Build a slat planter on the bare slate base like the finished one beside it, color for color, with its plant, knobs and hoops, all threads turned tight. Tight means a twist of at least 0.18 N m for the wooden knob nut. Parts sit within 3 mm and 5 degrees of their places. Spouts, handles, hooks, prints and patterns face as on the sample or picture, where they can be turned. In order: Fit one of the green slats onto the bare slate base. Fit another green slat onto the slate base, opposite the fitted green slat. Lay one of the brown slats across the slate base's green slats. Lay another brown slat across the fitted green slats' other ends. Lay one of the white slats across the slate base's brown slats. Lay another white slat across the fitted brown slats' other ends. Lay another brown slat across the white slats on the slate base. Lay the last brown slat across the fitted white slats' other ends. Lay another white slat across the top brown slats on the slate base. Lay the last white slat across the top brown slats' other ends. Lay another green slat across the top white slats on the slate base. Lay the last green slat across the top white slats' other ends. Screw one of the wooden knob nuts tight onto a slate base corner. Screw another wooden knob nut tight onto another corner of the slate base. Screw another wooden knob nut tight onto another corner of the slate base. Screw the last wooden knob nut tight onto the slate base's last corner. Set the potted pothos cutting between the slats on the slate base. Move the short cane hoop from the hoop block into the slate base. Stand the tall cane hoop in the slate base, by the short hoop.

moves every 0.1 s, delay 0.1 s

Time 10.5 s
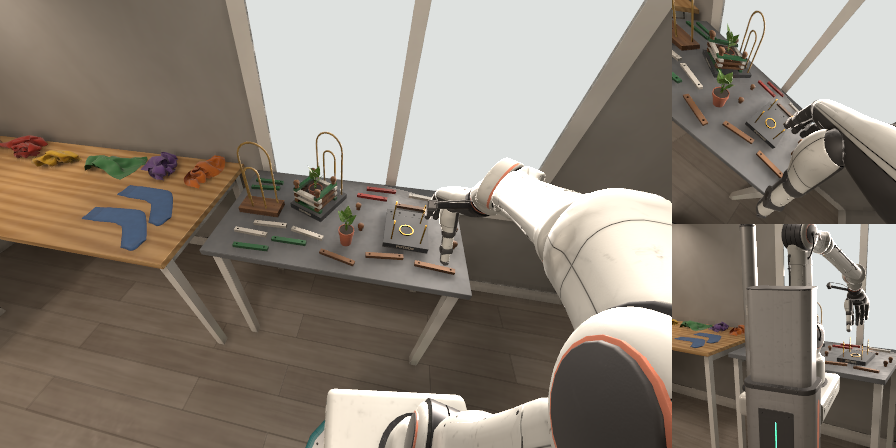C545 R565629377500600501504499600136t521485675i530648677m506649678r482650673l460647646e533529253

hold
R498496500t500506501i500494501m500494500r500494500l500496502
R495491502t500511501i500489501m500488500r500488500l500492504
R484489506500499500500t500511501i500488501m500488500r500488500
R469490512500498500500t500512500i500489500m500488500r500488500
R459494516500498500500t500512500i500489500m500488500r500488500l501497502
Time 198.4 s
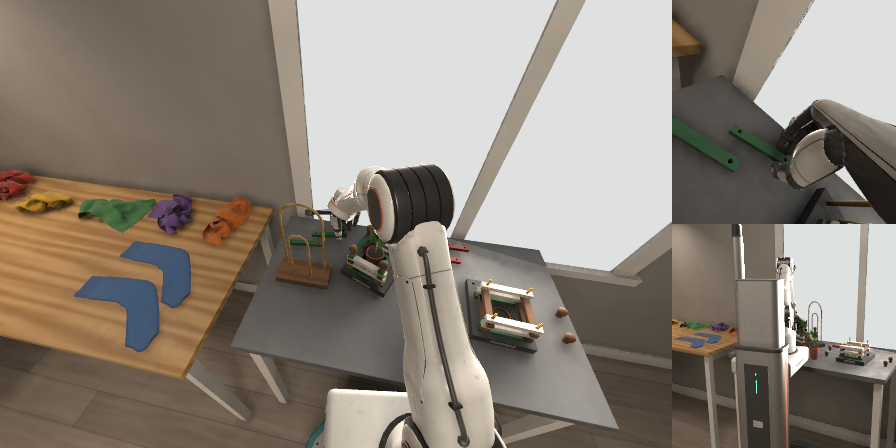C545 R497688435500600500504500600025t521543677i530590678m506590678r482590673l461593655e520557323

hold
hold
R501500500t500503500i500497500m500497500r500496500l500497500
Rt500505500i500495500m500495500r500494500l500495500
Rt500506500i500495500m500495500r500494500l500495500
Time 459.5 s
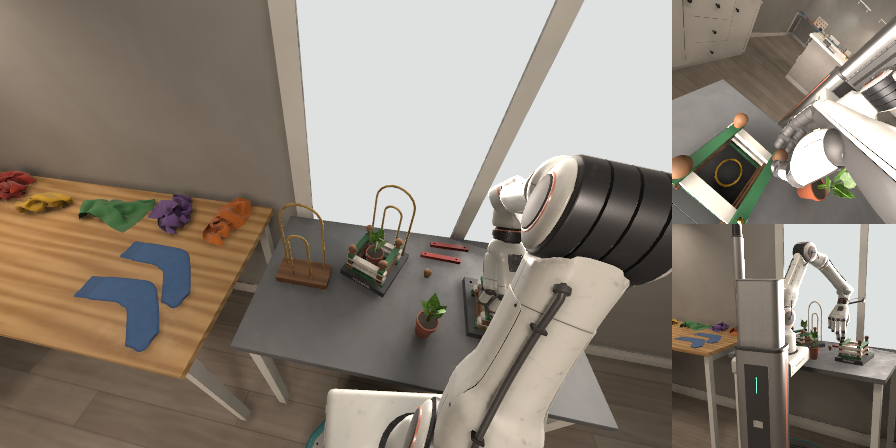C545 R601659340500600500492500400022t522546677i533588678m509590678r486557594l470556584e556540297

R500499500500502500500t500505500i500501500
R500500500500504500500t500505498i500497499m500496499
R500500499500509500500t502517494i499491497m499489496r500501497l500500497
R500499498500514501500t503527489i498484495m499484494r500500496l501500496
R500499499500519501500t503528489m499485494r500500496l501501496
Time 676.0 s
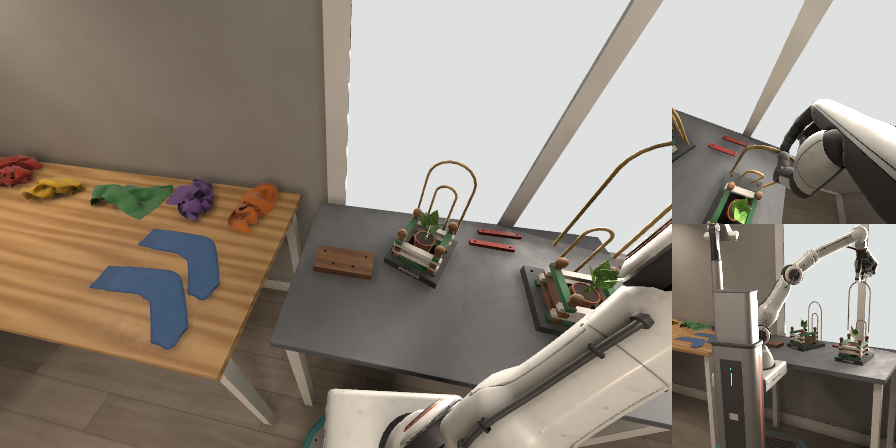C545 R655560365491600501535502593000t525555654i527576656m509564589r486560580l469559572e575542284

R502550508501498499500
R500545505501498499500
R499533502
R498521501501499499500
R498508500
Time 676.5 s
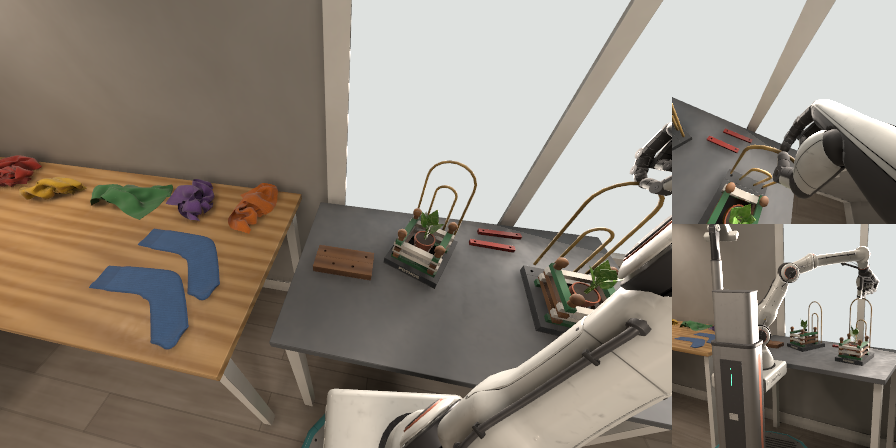C545 R657583368491600501532502595000t525555654i527576656m509564589r486560580l469559572e570539281

hold
hold
hold
hold
Rt501505498i500494497r499501499
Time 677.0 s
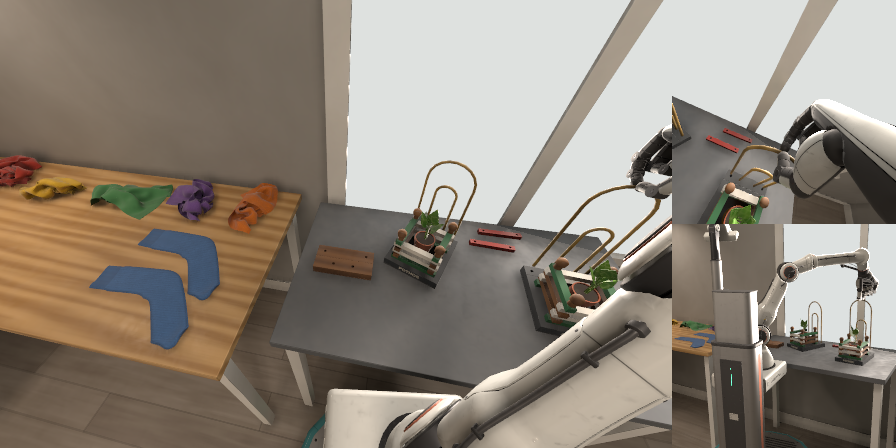C545 R657584368492600502531501595000t525555654i527576656m509564589r486560580l469559572e570538281

hold
hold
hold
hold
hold
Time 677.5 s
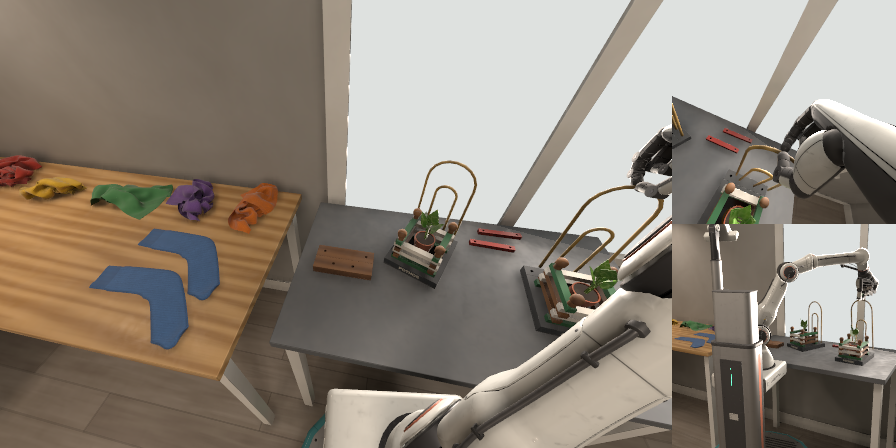C545 R657584368492600502531501595000t525554654i526576656m509564589r485561579l469559572e570538281

R497499499
hold
hold
hold
R499499500500500501500
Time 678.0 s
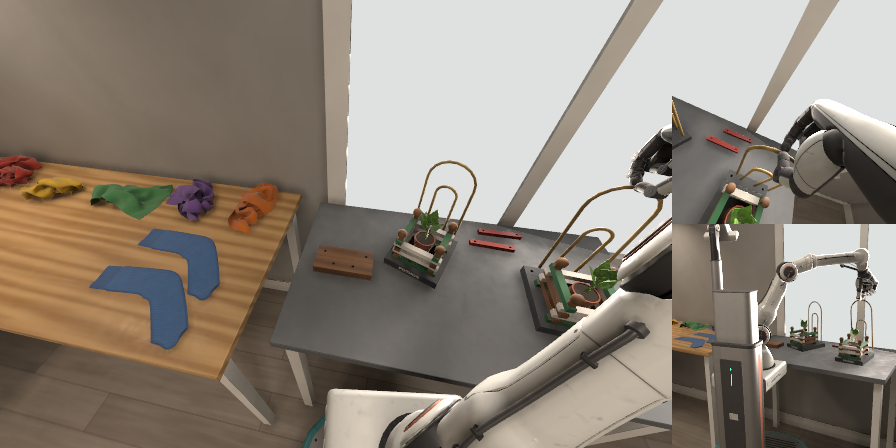C545 R657584368492600502531501595000t525554654i526576656m509564589r485561579l469559572e569538280

R499499499
R500500498501499501500
R499501497501499502500
R500502497501499502500
R500501497501498502500
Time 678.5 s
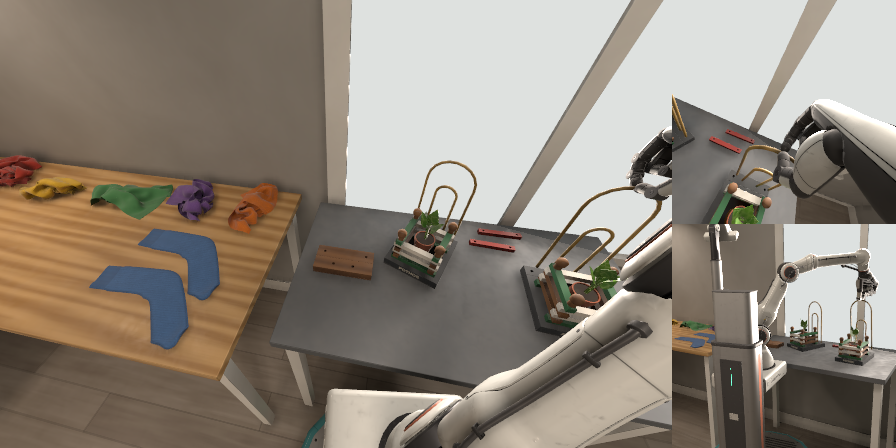C545 R657585367489599503530501595000t525554654i526576657m509564589r485561579l469559572e570539281

R500501497501498502500
R500501497501498502500
R500501497501499502500
R500501497500499502500
R500502498500499502500
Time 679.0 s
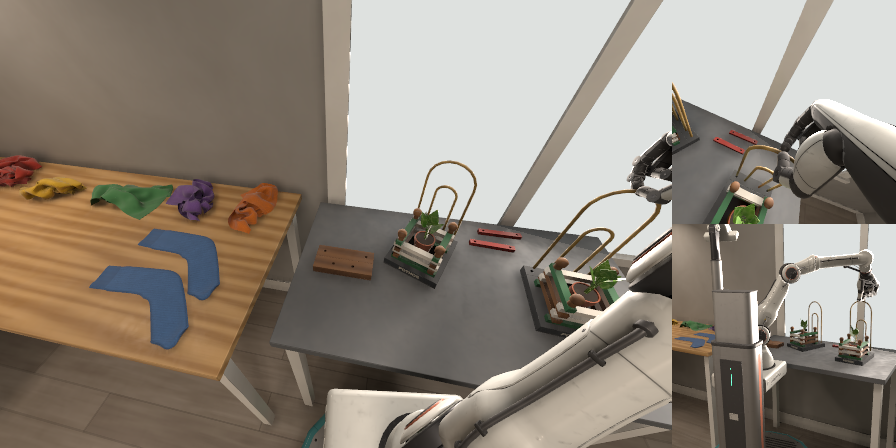C545 R657586366486599504527500596000t525554654i526576657m509564589r485561579l469559572e573540281

R500503499
R500502499
R499501499
hold
hold
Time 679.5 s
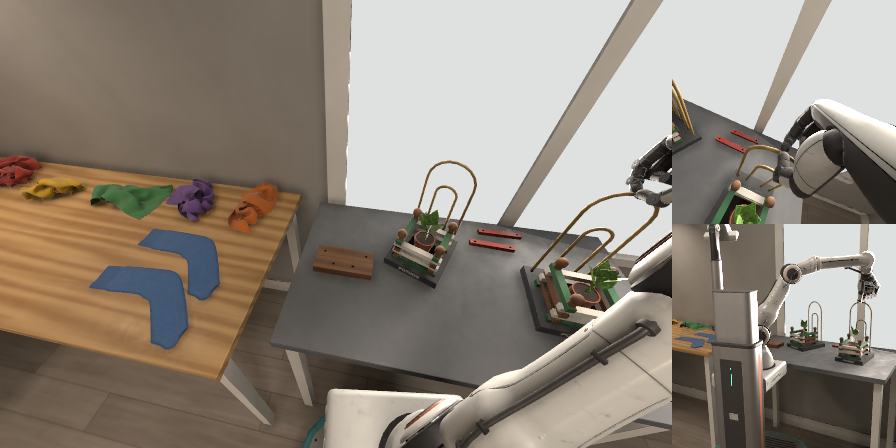C545 R657587366484599504526501596000t525554654i526576657m509564589r485561579l469559572e574540281

hold
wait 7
R500499500
R501499500500499500500
R501499499
R501499499
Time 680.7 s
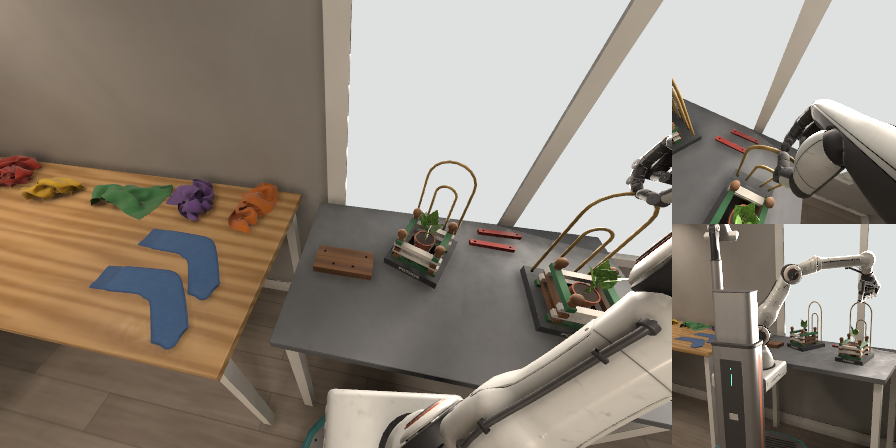C545 R658587366484599504526501597000t525554654i526576657m509564589r485561579l469559572e575541281

R500499499
hold
hold
hold
hold
hold
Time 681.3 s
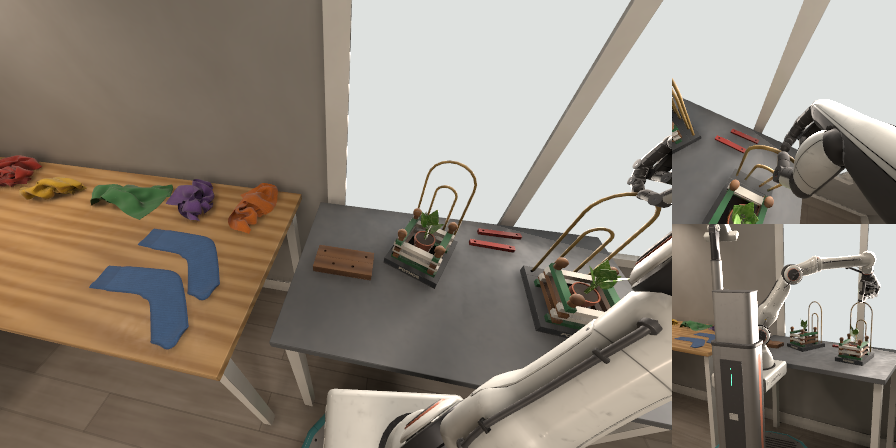C545 R658587366484599504526501597000t525554654i526576657m509564589r485561579l469559572e575541281

hold
hold
hold
hold
R499499499
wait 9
R500500500
hold
R499501500
R499501500
hold
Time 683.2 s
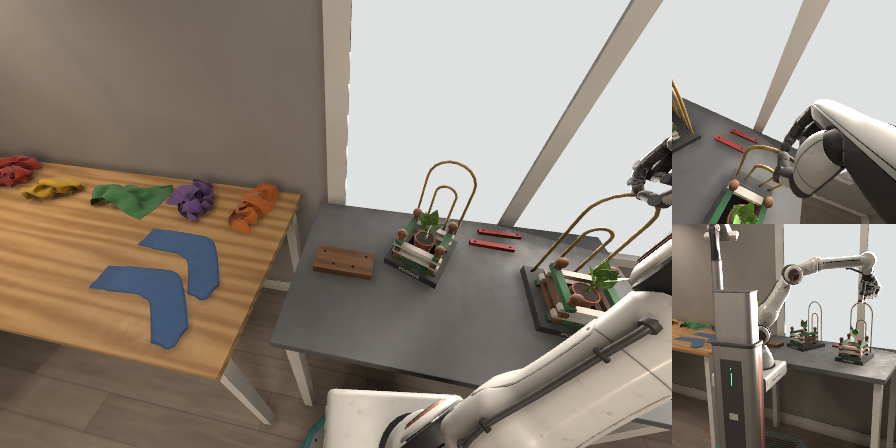C545 R659588366484599504526501597000t525554654i526576657m509564589r485561579l469559572e575541282

R499500500
hold
hold
hold
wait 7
R498500499
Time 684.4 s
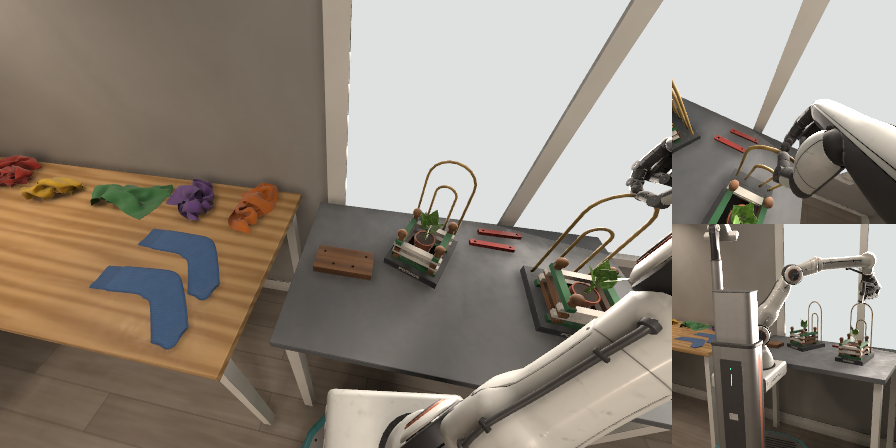C545 R659588366484599504526501597000t525554654i526576657m509564589r485561579l469559572e575541282

hold
R499500500
R499501500
R499502499
R499501499
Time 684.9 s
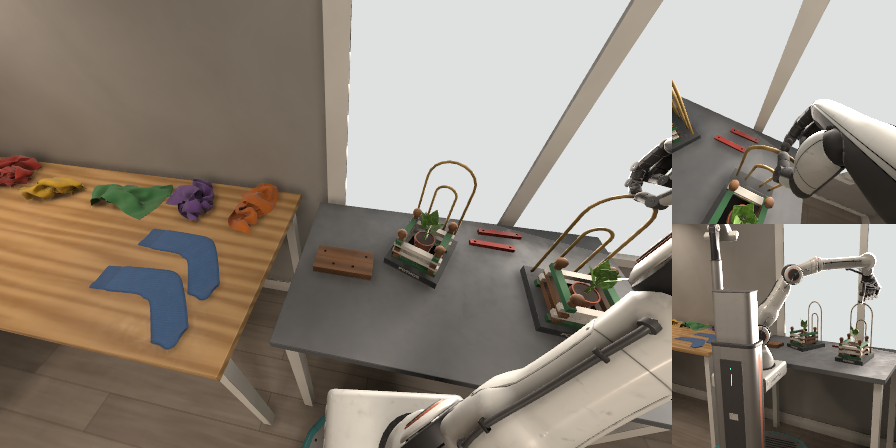C545 R659589366484599504526501597000t525554654i526576656m509564589r485561579l469559572e575541282

R499501499
R499502500t500505498i501494496
R499502500
R499502499
R499502499
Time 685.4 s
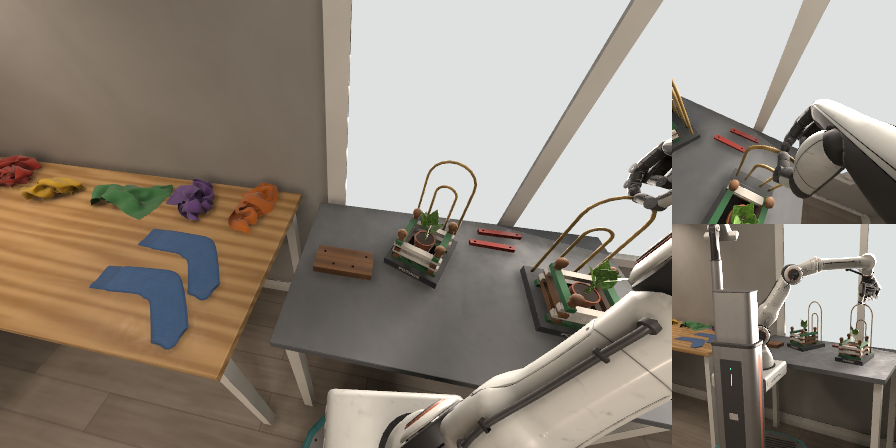C545 R659590366484599504526501597000t525554654i526576656m509564589r485561579l469559572e575541282

hold
hold
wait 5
R499503499
R499506499
R499508500
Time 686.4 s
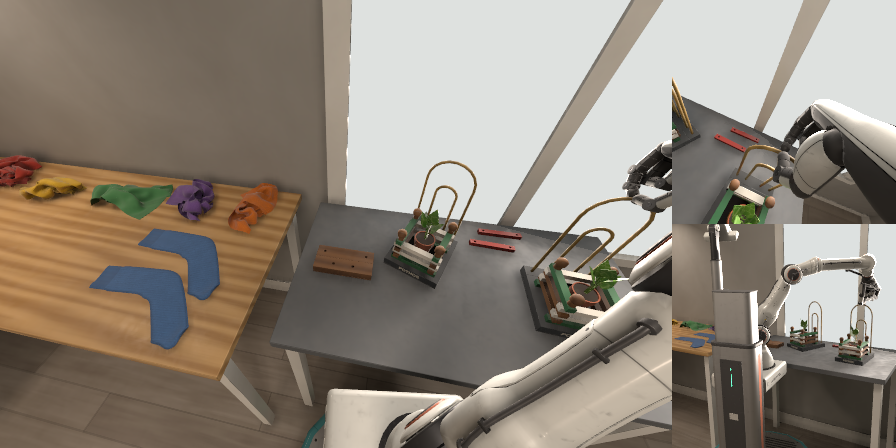C545 R659591366484599504526501597000t525554654i526576656m509564589r485561579l469559572e575541281

R499508500
R499508499
R499507499
R499505500
hold
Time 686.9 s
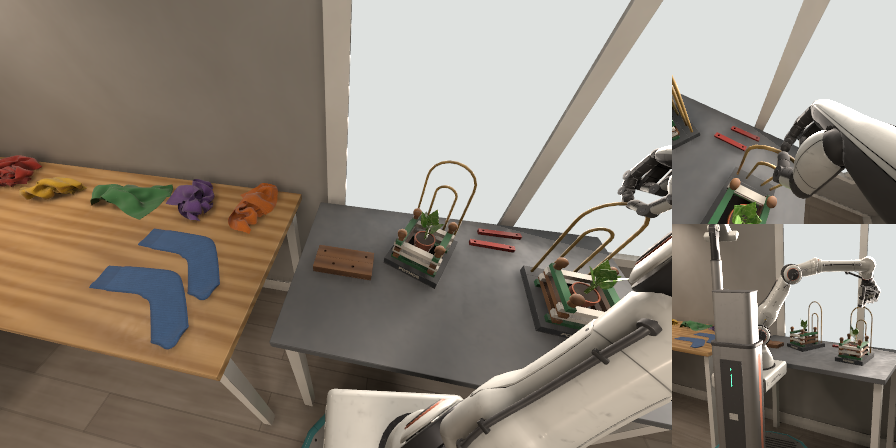C545 R659595366484599504526500597000t525555654i526576656m509564589r485561579l469559572e575541281

hold
R499504499
R499505499
R499506499
hold
R499505500
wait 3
R499503499
R499502499
R499500500
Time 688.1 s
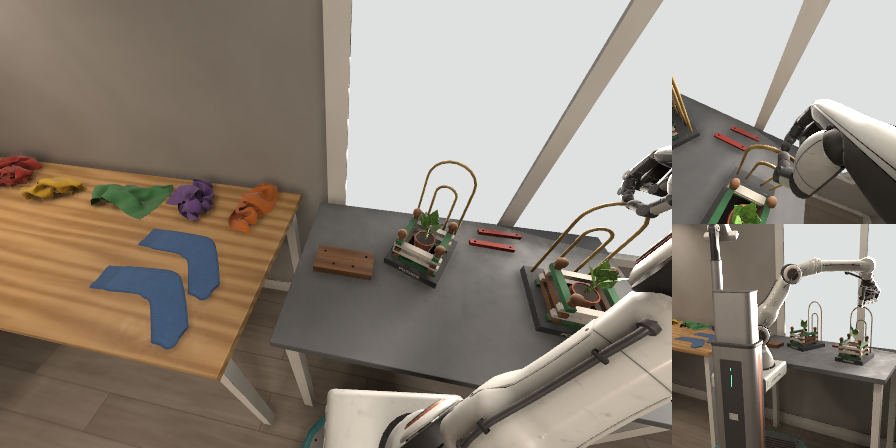C545 R659595366484599504526500597000t525555653i526576655m509564589r485561579l469559572e575541281

R499499500
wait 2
Rt500502500i501497499
Rt500500499i500499500l500500501
Rt500499500i500501500l500500501
Rt500498500i500502500l501500500
Rt500498500i500503500l501500500
Rt500497500i499503500
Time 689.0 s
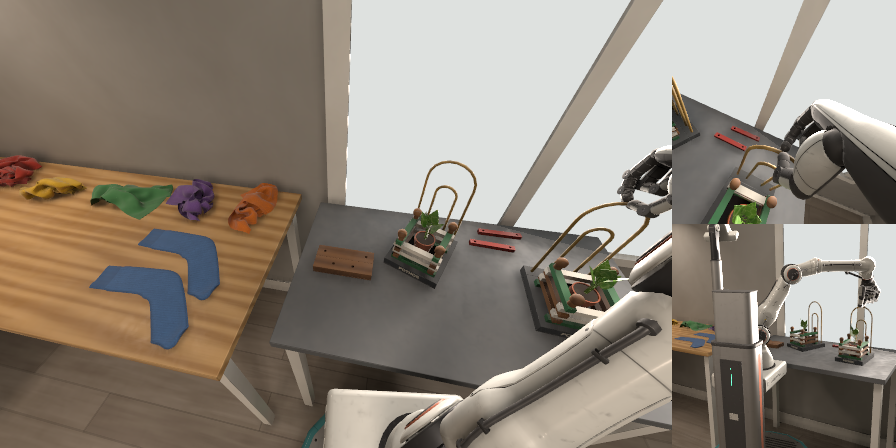C545 R659595366484599504526501597000t525553654i526578656m509564589r485561579l469559572e575541281

Rt500490500i498510500m500499506r500498505l501498503
Rt500492500m500499508l500498504
Rt500495501m500499508r501498510l501497508
Rm500500509r500499507l501499505
Rm500500503r500500505
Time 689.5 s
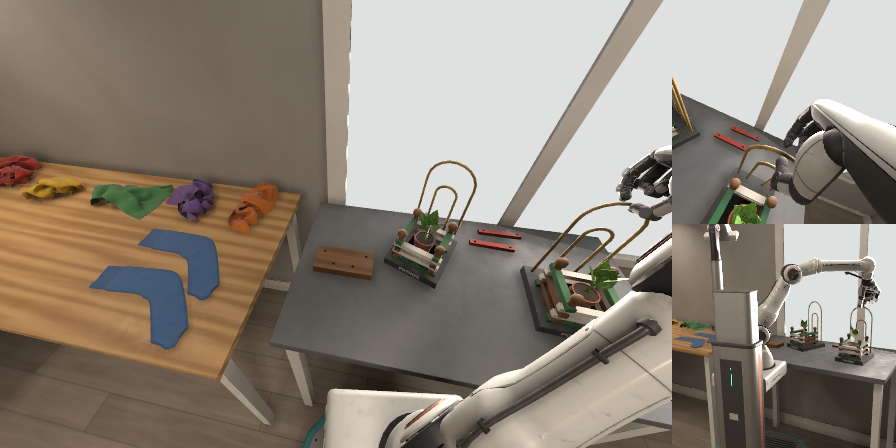C545 R659595366484599504526501597010t524544654i525588656m509562597r486558587l469556579e575541281

Rm500500503r500500503l501500502
Rm500500503r500500503l500500502
Rm500499505l500500502
R499497499m499500503r500499502l500500502
R500493499m499500502l501500502
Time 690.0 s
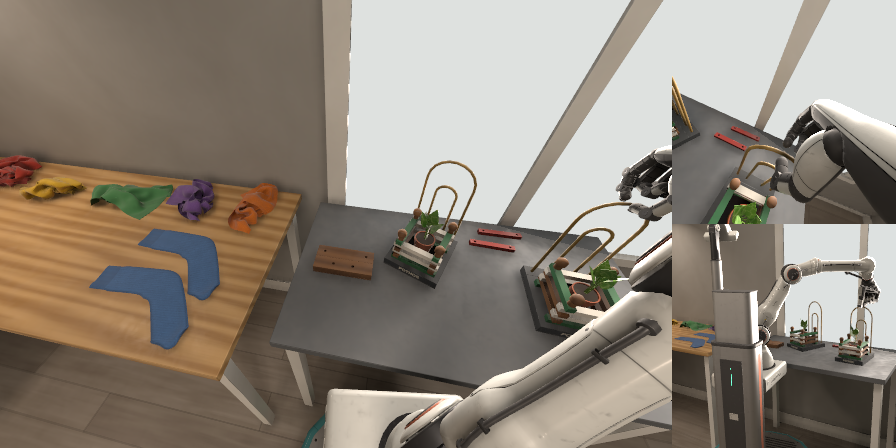C545 R659595366484599504526501597009t524544655i525589656m509562604r486558592l469556582e575541281

R501488499r500499501
R501483499m500500501l501499501
R501482499
R501486499
R500491499
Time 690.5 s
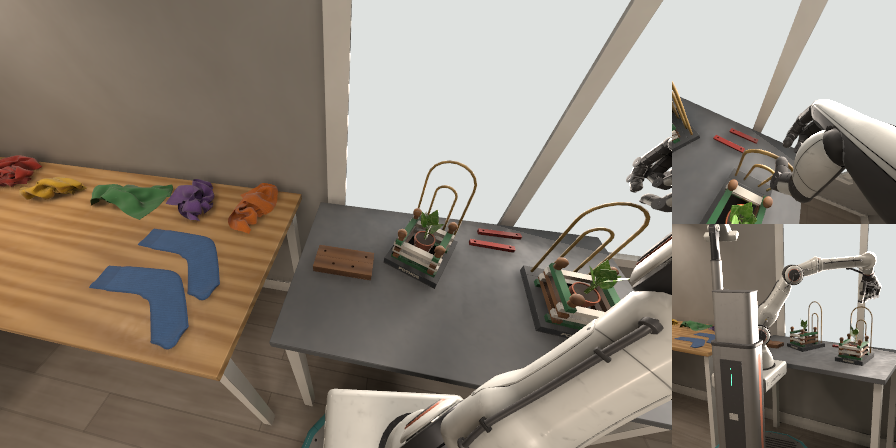C545 R660587366484599504526500597009t524544655i525589656m509562605r486557594l470555584e576542282

hold
hold
hold
R499494499t499494500i499506500
R499488497t499488501i499511500
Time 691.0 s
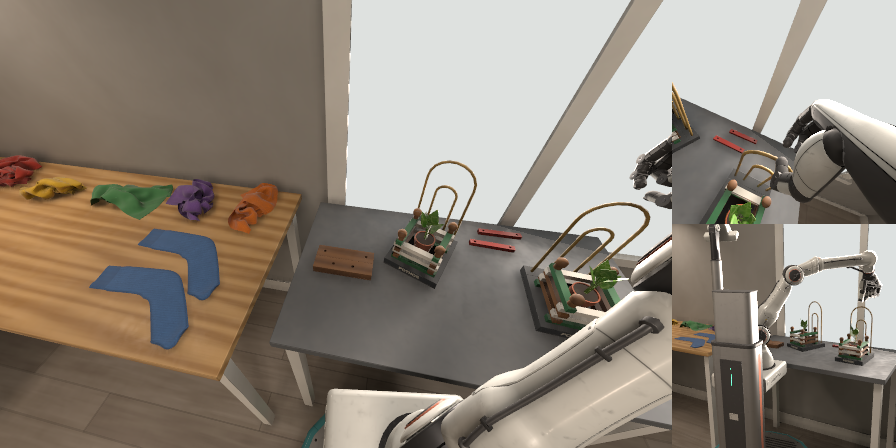C545 R660586366484599504526501597010t524544655i525589656m509562605r486557594l470555584e577542282

R496481488t498487502i498512502
R492479477i499508502
R489480465
R488484458t500499500
R488487458
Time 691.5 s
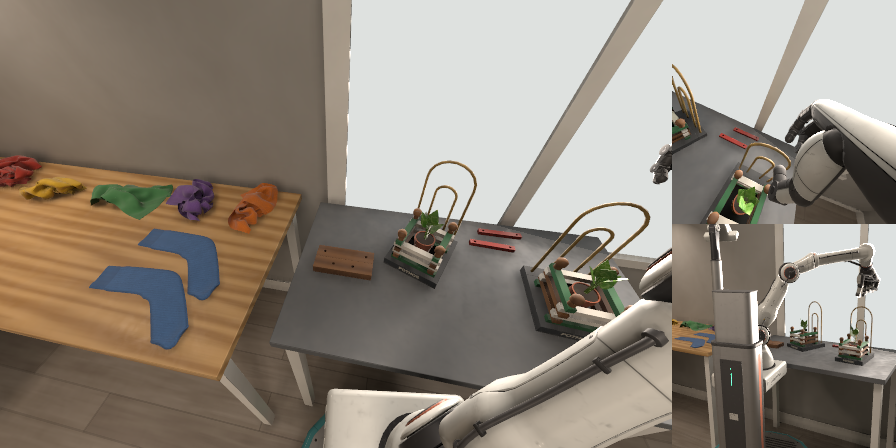C545 R657577357484599504526500597030t522531657i523602658m509562606r486557594l470555584e573539277

R489490464
R491493474
R494495485
R497498492
hold
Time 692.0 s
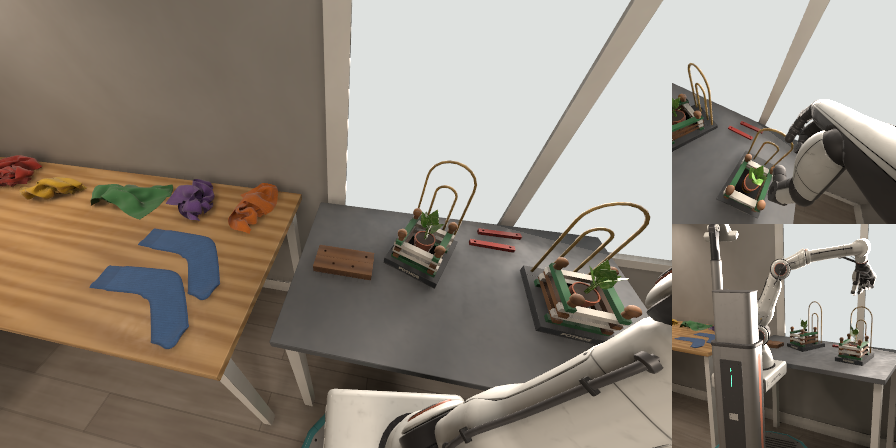C545 R653572340485599504526500597030t523530656i523602658m509562606r486557594l470555584e564534270

hold
R499499501500499500500
hold
hold
hold
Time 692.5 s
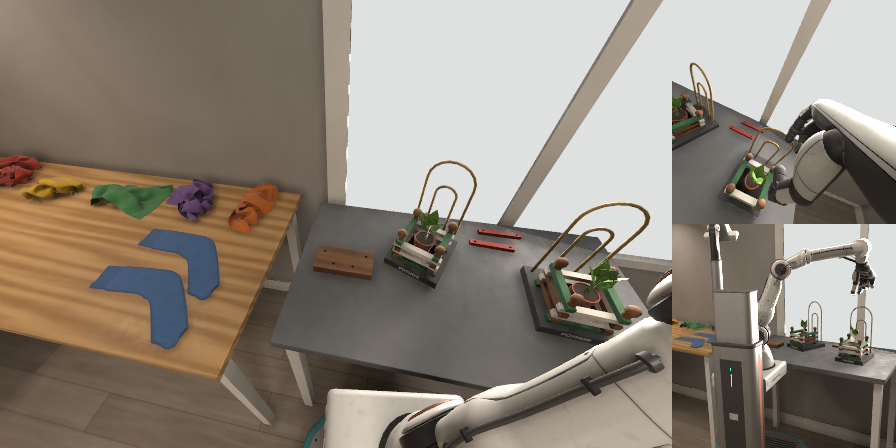C545 R653573339484599504525500597030t523530656i523602658m509562606r486557594l470555584e565534270

hold
hold
hold
hold
hold
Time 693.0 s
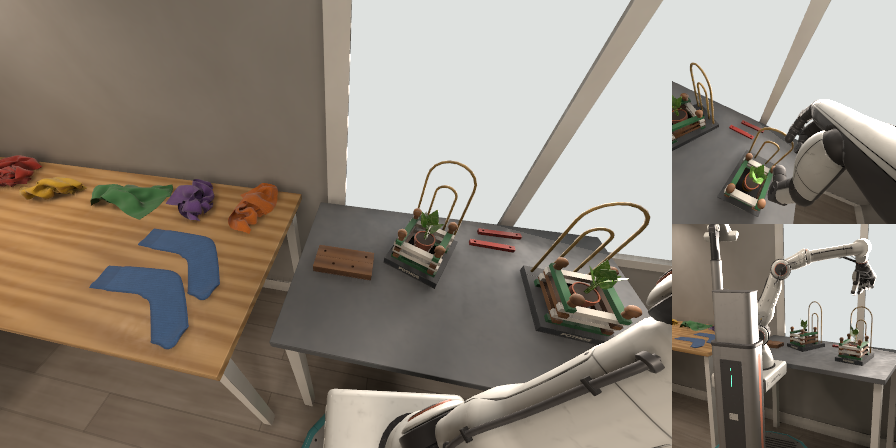C545 R653573339484599504525500597030t523530656i523602658m509562606r486557594l470555584e565534270

done
